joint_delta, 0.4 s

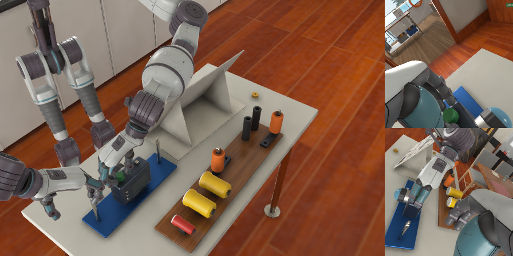R joints 68 42 -48 71 95 -83 -66, 764 -288 262, 0 0 -100, 10 99 0, 77, tips 22 9 153, 34 107 155, 9 106 155. L joints 72 22 -78 83 85 -57 -36, 662 -110 146, 0 2 -100, -4 100 2, 33, tips 22 -31 153, 33 -85 154, 9 -85 154. Torso joints 557. Base. Camera 1388 -403 1080, -56 45 -70, 63 78 0

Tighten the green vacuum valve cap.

R499500500498500500499501t500500500i500500500m500501500 L364497634625093441997499t500500500i500501501m500500500 B500500500
